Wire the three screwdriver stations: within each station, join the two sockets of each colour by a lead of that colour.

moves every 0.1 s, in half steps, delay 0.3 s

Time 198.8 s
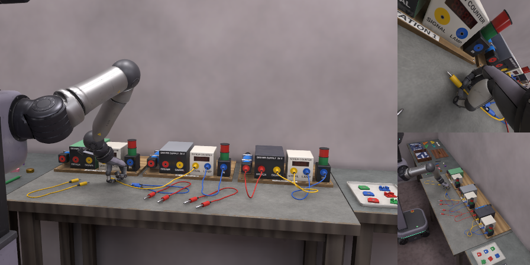C511 R430615609500600500566500575005t514526591i515552592m505537562r492534555e449514558

Rt500504499i501495499
Rt500500499i500499499
Rt501504497i501496497m500500499r500500499
Rt502509495i502492494m500500497r500500497
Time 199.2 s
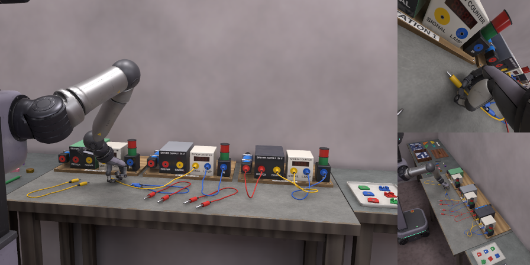C511 R430615609500600500566500575000t514529591i516546592m505537562r492534555e449514558

Rt502512494i502489493
Ri502489493m500500497
Ri502490495m500500497r500500498
Rt501508496i501492496r500500498
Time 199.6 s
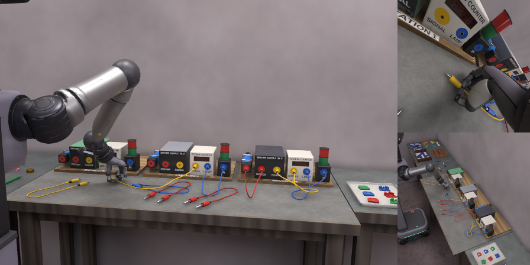C511 R430615609500600500566500575000t515530590i516544591m505537561r492534554e449514558

Rm500500497r500500498
Rt501509496i501491495r500500498
hold
Rt502511495i500490494m500501498r500501498
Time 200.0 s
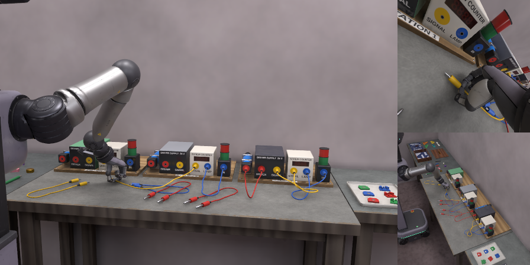C511 R430615609500600500566500575000t515530590i517543591m505537557r492534551e449514558

hold
Rt502512494i502489492
hold
Rt502513494m500500499r500501499
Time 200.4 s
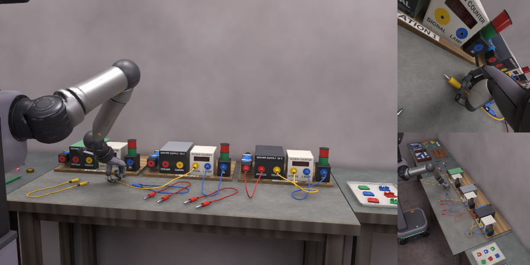C511 R430615609500600500566500575000t514531590i517543592m505537555r492534549e449514558

hold
hold
R499484498
R502464499500504500500
